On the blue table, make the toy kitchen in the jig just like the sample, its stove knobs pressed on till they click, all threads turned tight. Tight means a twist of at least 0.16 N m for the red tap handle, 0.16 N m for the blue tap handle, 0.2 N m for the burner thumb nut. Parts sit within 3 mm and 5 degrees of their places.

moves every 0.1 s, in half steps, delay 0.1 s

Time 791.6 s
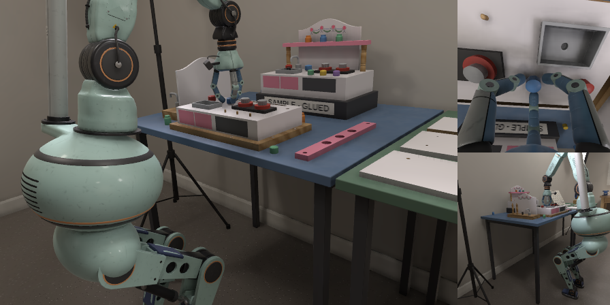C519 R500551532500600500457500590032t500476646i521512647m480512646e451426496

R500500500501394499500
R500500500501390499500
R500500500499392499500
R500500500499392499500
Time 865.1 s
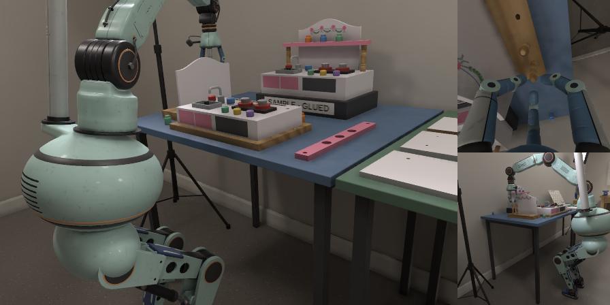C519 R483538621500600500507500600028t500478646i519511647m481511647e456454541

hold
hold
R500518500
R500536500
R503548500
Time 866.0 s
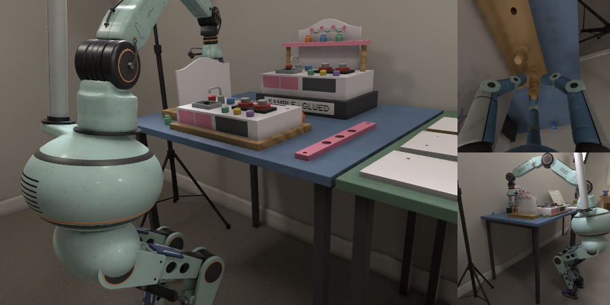C519 R483551621500600500507500600028t500478646i519511647m481511647e457457543

R500528500
R500514500500498500500
R500504500
hold
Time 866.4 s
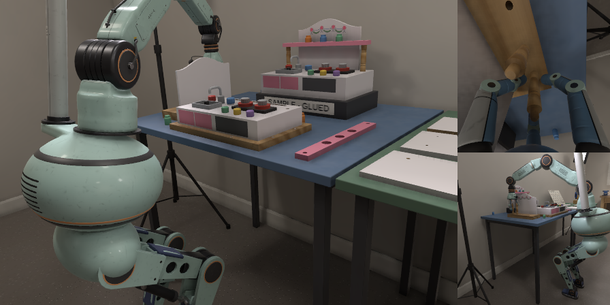C519 R483557621500600500506500600028t500478646i519511647m481511647e458460545

hold
Rt500505500i496497500m505497500
hold
Rt500505500i496497500m505497500
Rt500505500i496497500m505497500
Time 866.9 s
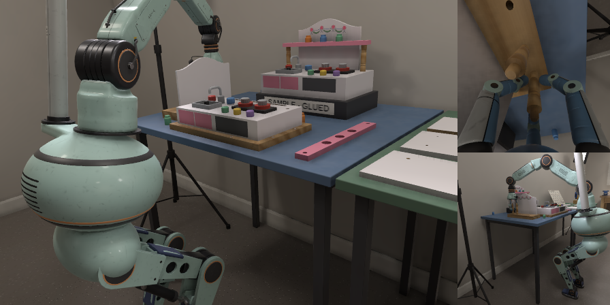C519 R483557621500600500506500600020t500482646i516509647m484509647e458460545

Rt500505500i496498500m505497500
Rt500505500i495498500m505497500
Rt500503498i495498497m505497497
Rt500509495i487493492m513492491
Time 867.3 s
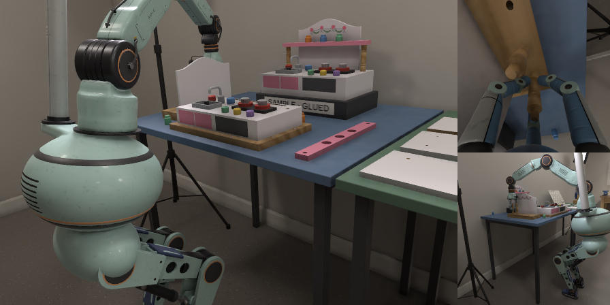C519 R483557621500600500506500600014t500485647i514508648m487507648e458460545

Rt500515491i480488486m521488485
Rt500516491i479488486m522488485
R500486500i480488487
R500464500
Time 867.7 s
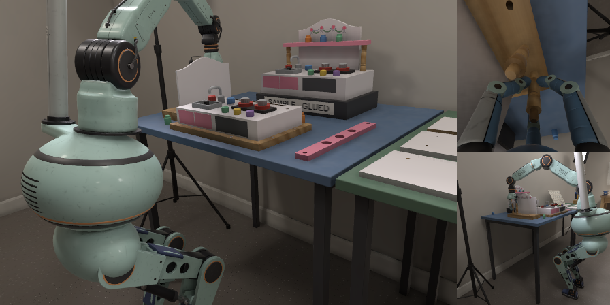C519 R483557621500600500506500600011t500486646i513507646m488506646e458460545

R501434507
R504404516
R506384524
R509378527
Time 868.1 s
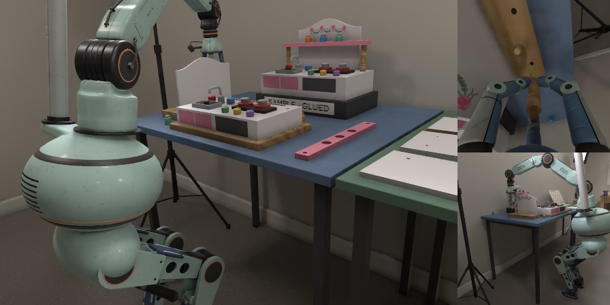C519 R484540623500600500506500600011t500486646i513507646m488506646e457457543

R508376515
R509376492
R508396455
R507420415
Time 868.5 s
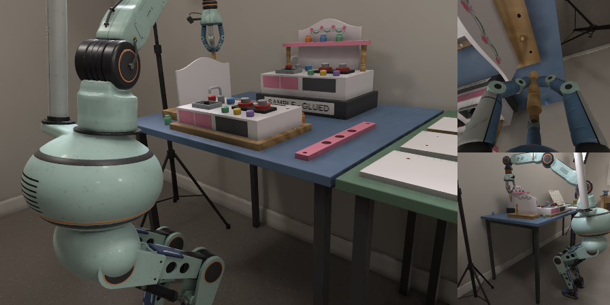C519 R486513624500600500506500600011t500487646i513507646m488506646e456456543

R505448387
R504462374
R502478374
R502492371
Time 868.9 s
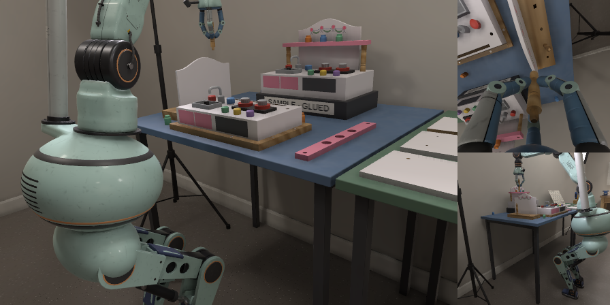C519 R487502599500600501506499600011t500487646i513507646m488506646e453438522

R503518381
R502552393
R501584412
R500604432
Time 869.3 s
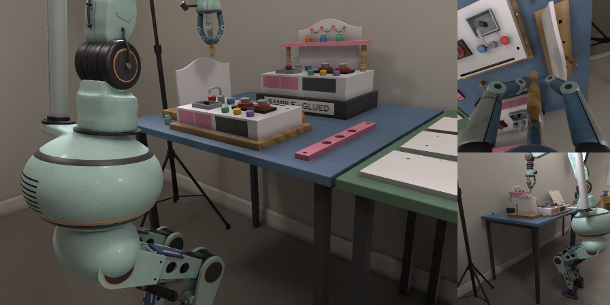C519 R487509574500600501506499600011t500487646i513507646m488506646e446426501

R501606445
R502596455497498500500
R502576466
R500558476
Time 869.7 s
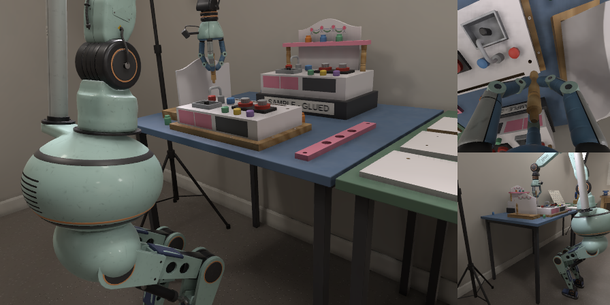C519 R487531563499600499505501600011t500487646i513507646m488506646e446426498

R499538487
R499522496
R500514500
R500508500
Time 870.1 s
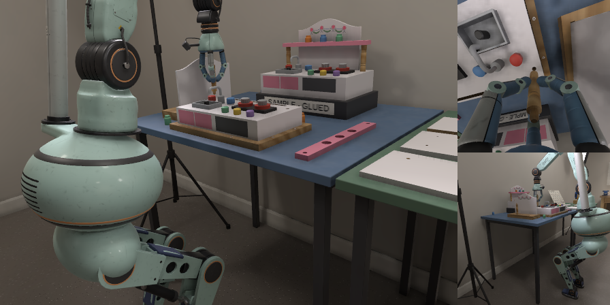C519 R487539560500600499505501600011t500487646i513507646m488506646e448426500

R500504500
R500504500
hold
hold
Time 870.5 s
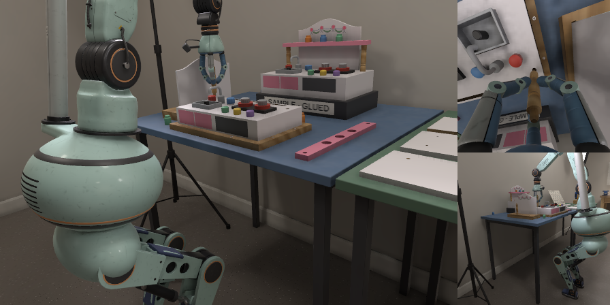C519 R487540560500600499505501600011t500487646i513507646m488506646e448427501

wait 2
R500502500
R499508501501500499500
R499510501503500497500i481487487m521489486
R499508499
R499506499
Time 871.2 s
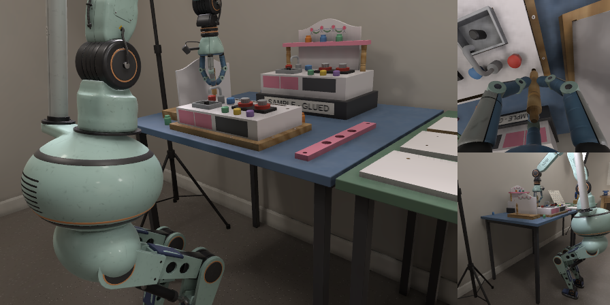C519 R487541560501600500505500600011t500486646i513507646m488506646e448427501

R500506500
hold
R500504500
R500504500
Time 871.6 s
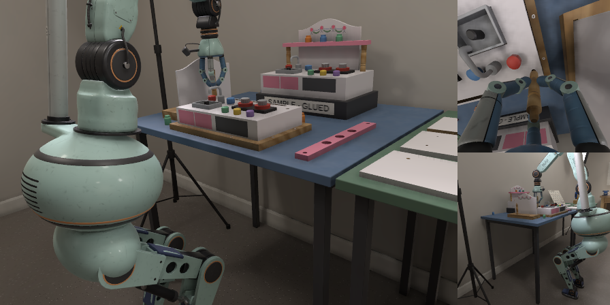C519 R486542560501600501505499600011t500486646i513507646m489506646e448427501

R500506500
R500508500
R500510500
R500510500
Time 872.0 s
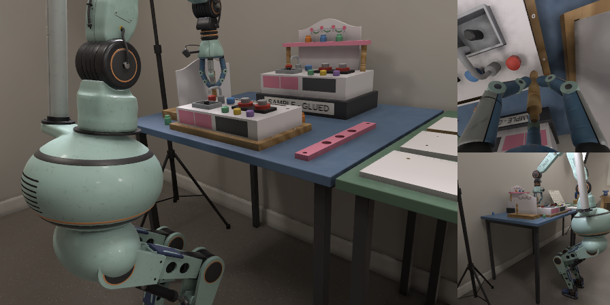C519 R486544560501600501505499600011t500486646i513507646m489506646e449427502

R500508500
R500506500
hold
hold
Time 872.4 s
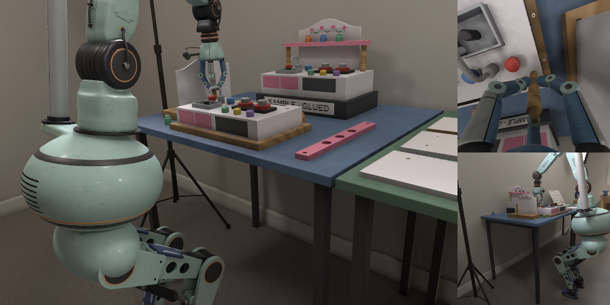C519 R486546560501600501505499600011t500486646i513507646m489506646e450428503

Rt500514492i482489489m519490488
Rt500507497i492495496m509495495
Rt500499500i501500500m499500500
Rt500497500i502501500m498501500
Rt500496500i504502500m496502500
Rt500494500i505503500m494504500
Ri505503500
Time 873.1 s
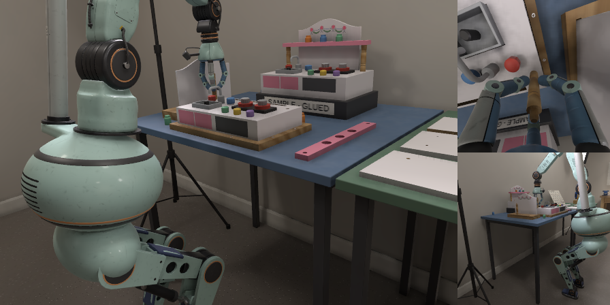C519 R486546560501600501505499600019t500483646i516509646m485508646e449428503

Ri502502500
hold
R500484500
R500460500
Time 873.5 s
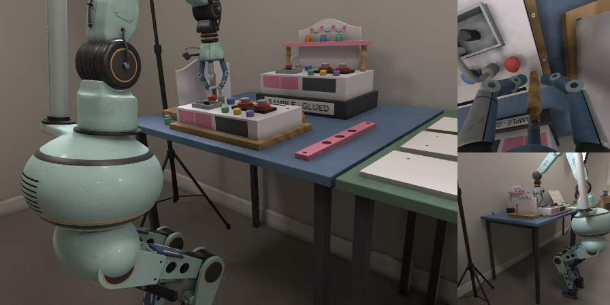C519 R486545560501600500505499600027t500479646i519511646m481511647e450428503

R496430504500502500500t500499500
R490406512500506500500
R476406536499514501500
R457422566498522504500
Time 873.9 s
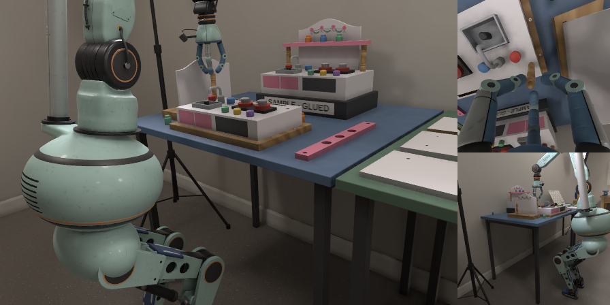C519 R485529562501600501509499600028t500478646i519511646m481511647e445425496

R446440590498530504500
R440454601498534504500
R445474606498534504500
R455494614500534503500
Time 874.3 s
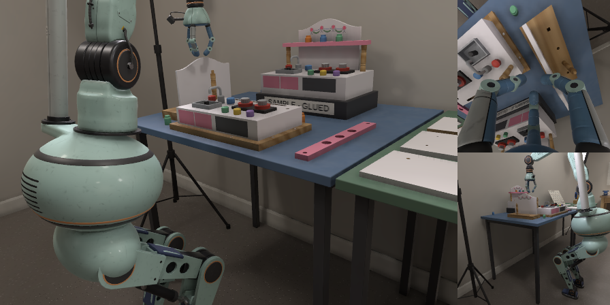C519 R473516582499600499531501595028t500478646i519511646m481511647e445426502

R475526609
R498560593501500501500
R515578576501488499500
R523578555503480497500
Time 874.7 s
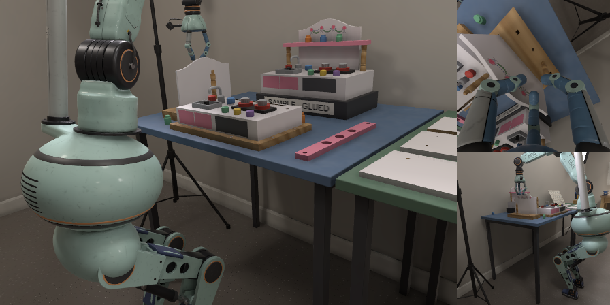C519 R470523604498600498540502592028t500478646i519511646m481511647e448436521

R521568538503480497500
R515550522503486497500
R508532512
R503516506
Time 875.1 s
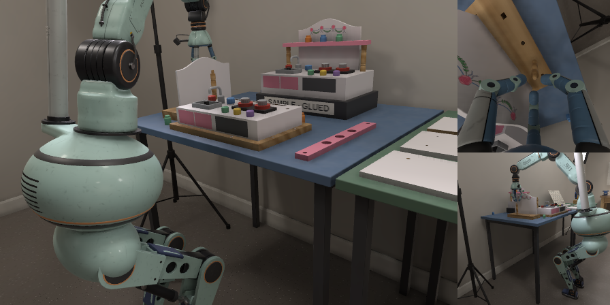C519 R473536611500600499529500596028t500478646i519511646m481511647e451444532

R500508500
R500506500
hold
R500502500
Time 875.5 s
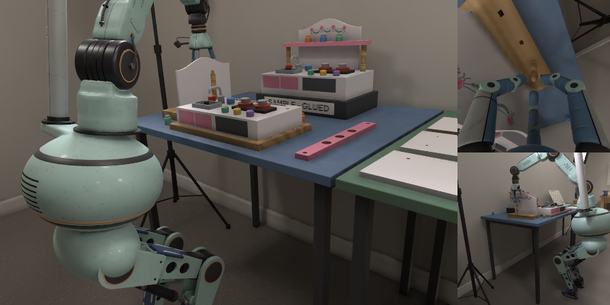C519 R474538611500600500529500596028t500478646i519511646m481511647e451444532

hold
hold
R500518500500498500500
R500536500
R500546500
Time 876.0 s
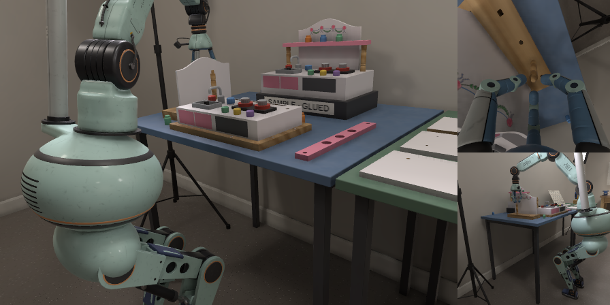C519 R474539611500600500528500596028t500478646i519511646m481511647e452445533

R500550500501500501500
R500552500
R499550499
R499540499
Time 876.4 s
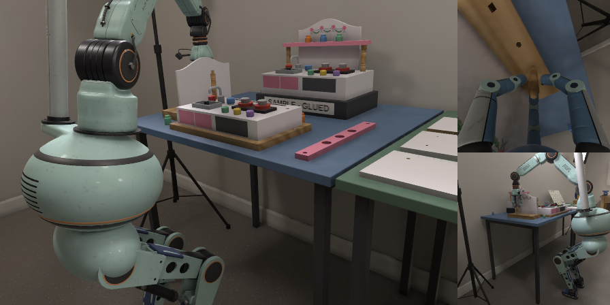C519 R473550611500600500528500596028t500478646i519511646m481511647e453448536

R500528500500498500500
R500514500
R500504500500500500500
hold
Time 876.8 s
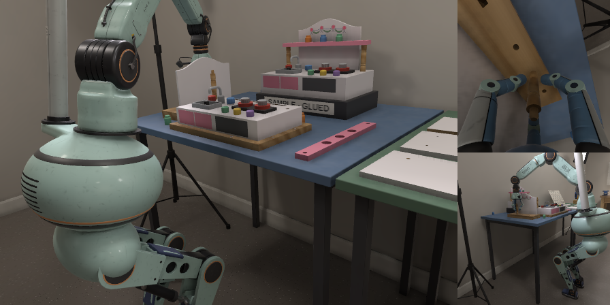C519 R473557611500600500527500596028t500478646i519511646m481511647e453450538

hold
Rt500504500i496498500m504497500
hold
Rt500504501m505497500
Rt500504500i496498500m505497499
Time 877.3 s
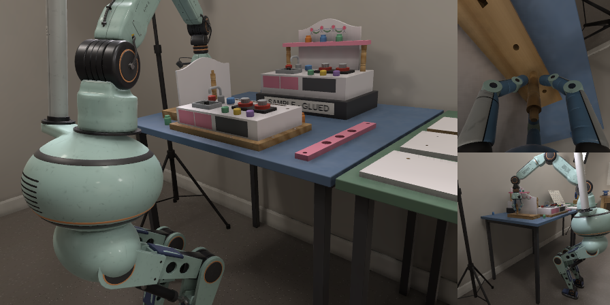C519 R473557611500600500527500596021t500481646i516509646m484509647e453450538

Rt500504500i496498500m505497500
Rt500505500i496498500m505498500
Rt500502499i497498498m503498498
Rt500508496i489493494m511494493
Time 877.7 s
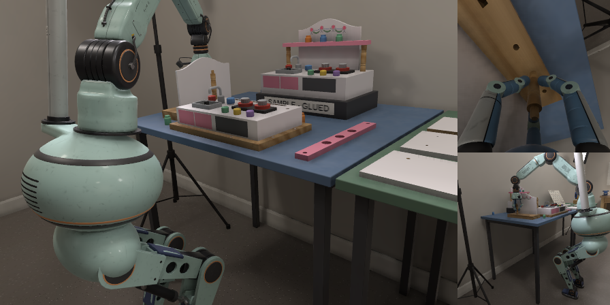C519 R473557611500600500527500596015t500484647i514508647m487507648e453450538

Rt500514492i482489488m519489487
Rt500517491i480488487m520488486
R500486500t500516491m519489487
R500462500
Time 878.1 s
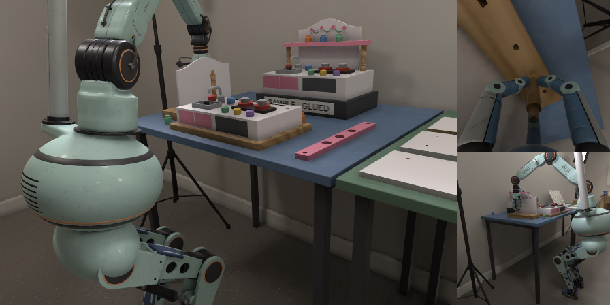C519 R473557611500600500527500596012t500485646i513508646m489506645e453450538

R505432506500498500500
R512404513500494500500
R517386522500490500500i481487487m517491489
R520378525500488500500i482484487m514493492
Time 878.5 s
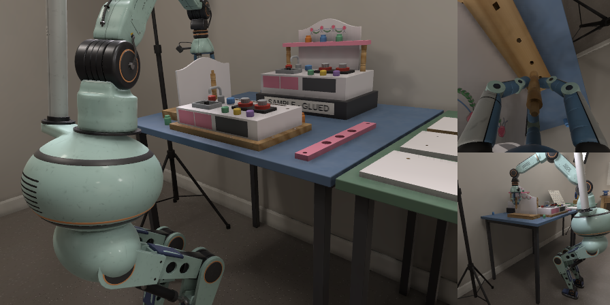C519 R475539613500600501524499597008t500485646i509511645m494503642e452447535

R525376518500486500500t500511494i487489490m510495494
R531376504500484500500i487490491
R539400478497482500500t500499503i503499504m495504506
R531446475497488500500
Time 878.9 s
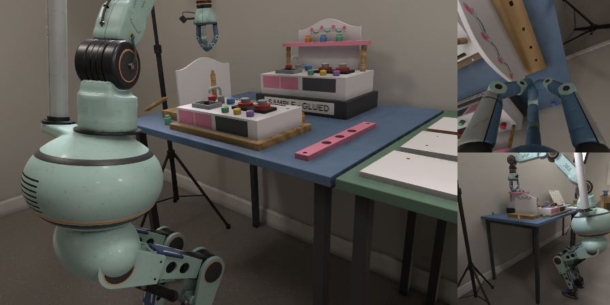C519 R481512615500600501513499599000t500490644i506506643m497500641e453445533

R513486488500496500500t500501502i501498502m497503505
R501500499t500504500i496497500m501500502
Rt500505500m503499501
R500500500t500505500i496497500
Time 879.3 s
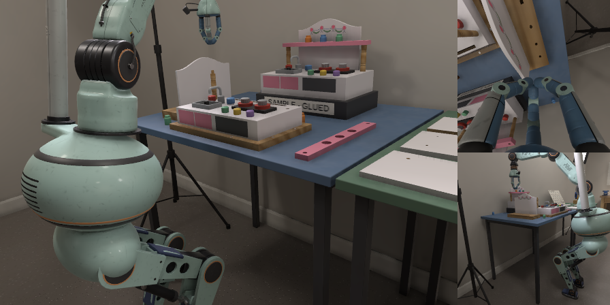C519 R484508613499600501509500600001t500491647i508504647m493503647e454444531

Rt500503499i496498498m504498498
Rt500505497i493496496m507496496
Rt500505497i493496496
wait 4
Rt500500499i498499498m502499498
Rt500484501i513508501m487508501
Rt500471500i527516500m473516500
Rt500469500i531518500m469518500
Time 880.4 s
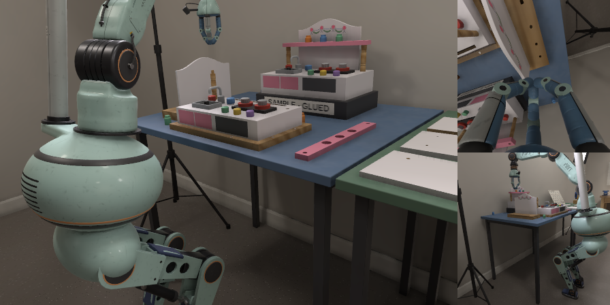C519 R484508613500600500509500600004t500489647i508505647m492504647e454444531

Rt500477499
Rm488507499
hold
hold
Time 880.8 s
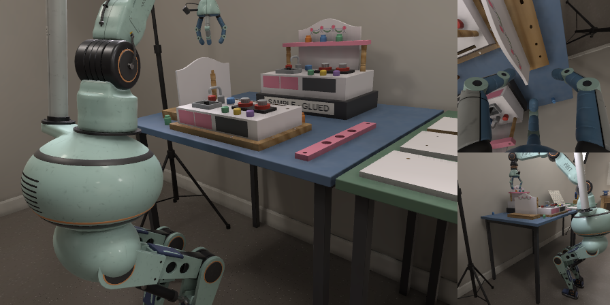C519 R484508613500600500509500600071t500456647i538522647m463521647e454444531

hold
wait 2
R485500489
R464500476
R442498460
